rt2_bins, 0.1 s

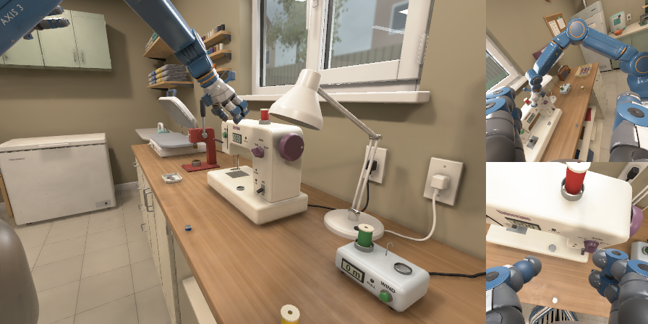R 596 -420 334, 42 -38 -83, -58 -81 7, 56, tips 0 -41 112, 15 37 112, -15 38 112. L 410 60 584, -27 -95 -16, -87 31 -38, 115, tips 0 72 116, 15 -71 117, -15 -71 117. Camera -104 -659 388, 93 27 -26, 28 -96 -1

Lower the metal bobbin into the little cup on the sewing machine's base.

0 118 137 115 139 131 107 145 128 127 129 128 130 129 128 130 129 128 128 128 128 128 128 0 128 128 128 128 128 128 128 128 128
